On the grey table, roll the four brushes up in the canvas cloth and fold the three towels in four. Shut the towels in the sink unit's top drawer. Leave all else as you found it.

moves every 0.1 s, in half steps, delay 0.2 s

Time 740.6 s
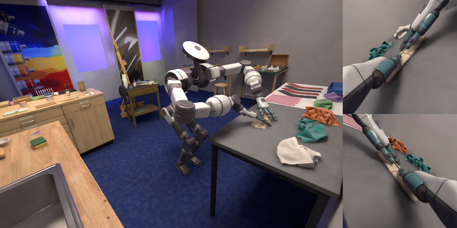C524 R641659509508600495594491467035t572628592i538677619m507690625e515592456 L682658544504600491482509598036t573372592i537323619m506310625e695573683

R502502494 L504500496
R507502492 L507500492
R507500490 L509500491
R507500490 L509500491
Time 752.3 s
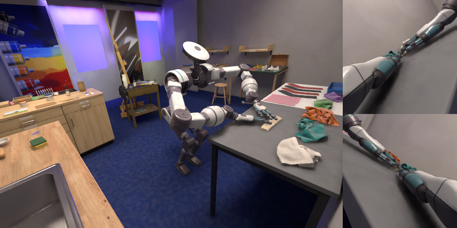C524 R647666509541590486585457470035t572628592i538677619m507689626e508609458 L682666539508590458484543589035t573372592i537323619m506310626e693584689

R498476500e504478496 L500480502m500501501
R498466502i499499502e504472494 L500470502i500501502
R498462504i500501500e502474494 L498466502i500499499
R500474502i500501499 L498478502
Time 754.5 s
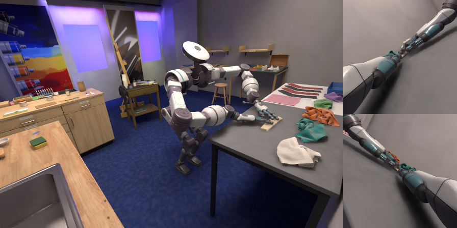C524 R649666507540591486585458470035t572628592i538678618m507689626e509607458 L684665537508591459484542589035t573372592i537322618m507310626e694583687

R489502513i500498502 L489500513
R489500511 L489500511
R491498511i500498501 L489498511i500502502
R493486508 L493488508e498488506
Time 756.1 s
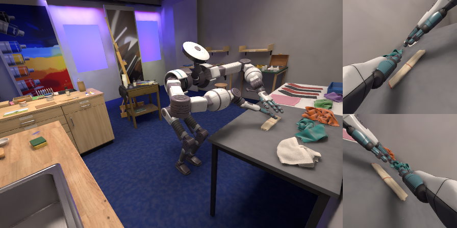C524 R643639498516598493589482458035t572628592i538677619m506689626e509583455 L685641537504598483472518594035t573372592i538323619m507310626e695569684

R497440460509508521500 L513448487522492506500
R498462474505506512500 L507464490514494503500
R499486490 L502488496
R500500500500500502500
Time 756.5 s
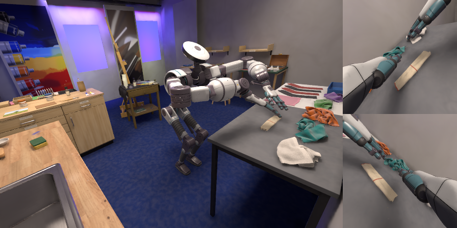C524 R641626489501600500587499451035t572628592i538677619m506689626e511568455 L688630535500600500465500594035t573372592i538323619m507310626e697561674

hold
L500500500
hold
hold
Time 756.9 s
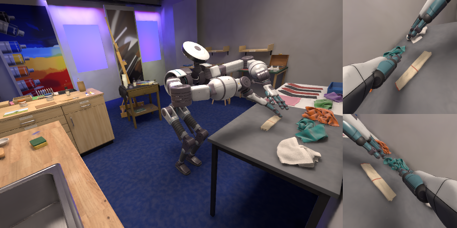C524 R641626489500600500587500451035t572628592i538677619m506689626e511567456 L688629535500600500465500594035t573372592i538323619m507310626e697561673

Lt504502501i499502502
R500500500 Lt520520513i497512513m500508508
Lt525555535i495526523m499527520
Lt501589553i494536527m499542523
Lt450607548i495534520m499542517
Lt427588525m500528509
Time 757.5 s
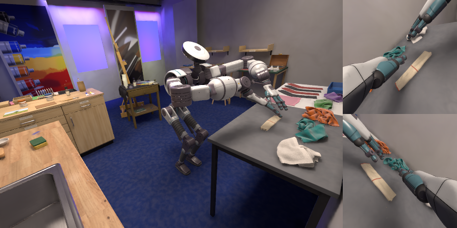C524 R641626489500600500587500451035t572628592i538677619m506689626e511567456 L688629535500600500465500594045t592394607i535336633m506322637e697561673

Lt444549505m500516503
Lt475522496
Lt491508497
Rt504498501i500498503
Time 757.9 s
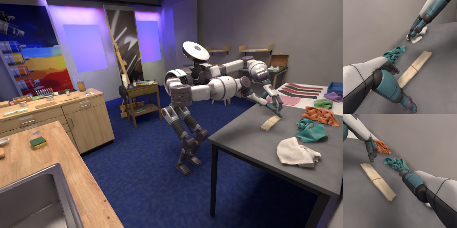C524 R641626489500600500587500451035t572628592i538677619m506689626e511567456 L688629535500600500465500594116t530506654i530372654m506366655e697561674

Rt523477514i497488513m500492508
Rt526443537i495475523m499478518
Rt499410553i494466525m499462523
Rt446393548i495468520m500454519
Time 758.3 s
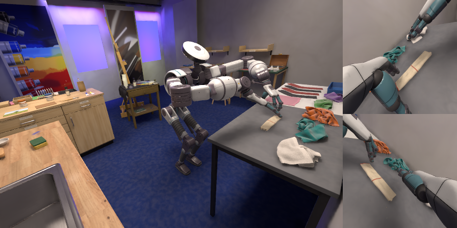C524 R641626489500600500587500451041t587615600i536670628m506684632e511567456 L688629535500600500465500594119t522514652i530373654m506369654e697561673

Rt431416525i497479511m500466510
Rt451454505i499488505m500482503
Rt480478496
Rt488491497
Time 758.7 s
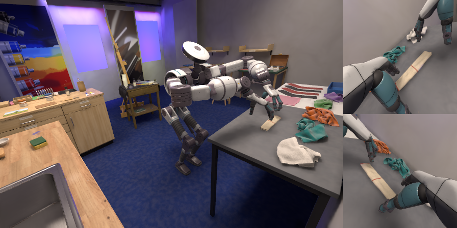C524 R641626489500600500587500451114t539499655i530634652m506634654e511567456 L688629535500600500465500594119t522514651i530373654m506369654e697561673

Ri500503499
hold
hold
hold
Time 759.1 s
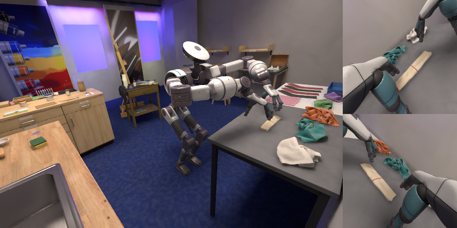C524 R641626489500600500587500451119t522486652i530627655m506631654e511567456 L688629535500600500465500594119t522514651i530373654m506369654e697561673

hold
R500496474502502502500t500507501i500499500m500498500 L495504484500496500500t500492502i501500500m500502500
R498490450504504504500t500510502i500495501m500495500 L490506467500490500500t500489502i500504500m500506500
R497488434506506506500t500512501i500493500m500492500e488486501 L487508459502486500500t500487501i500507500m500509500
R497490436505506508500t499511500i500494499m500490500 L487508459502486500500t500488500i500507499m500510500
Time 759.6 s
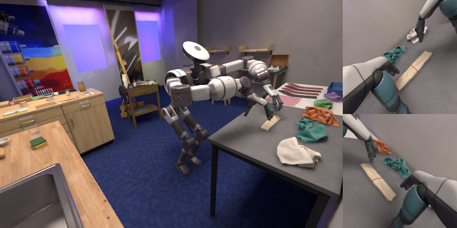C524 R641625488499600500587501451119t522488652i530627654m506630654e511567455 L687630535500600500464500593119t522512652i530374655m506370654e697560672

R497488438503504508500t500511500i500495498m500490500 L487508461500486500500t500489500i500505499m500510501
R496486440504504506500t500510500i500494499m500489500 L487508461498486500500t500494500i500505499m500510500e506488448
R499488438504504506500t500510500i500493500m500489500 L487508461498486498500t500494500i500508500m500511500e504484446
R497488436506506506500t500511500i500491500m500489500 L487508461500486498500t500495500i500510500m500510500
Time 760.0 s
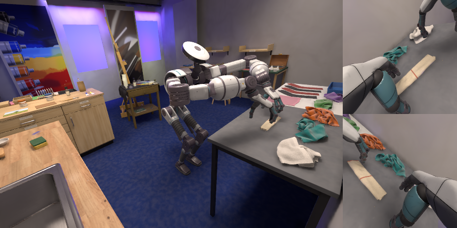C524 R640623473493600505585508447091t521505653i529616655m506617654e508565456 L684632525499600500453500588090t522494653i530384655m506383655e700558658

R497490438506506506500t500511500i500490500m500490500 L487508461500486500500i500504500m500505500
R497488438504504506500t500510500i500489500m500490500 L487508459500488500500i500504500m500503500
R499488438503504508500t500501500i500489500m500489500 L487508461500488500500t500498500i500501500
R499488438503506508500t500501500i500495500m500495500 L487508461500486500500t500491500i500505500m500504500
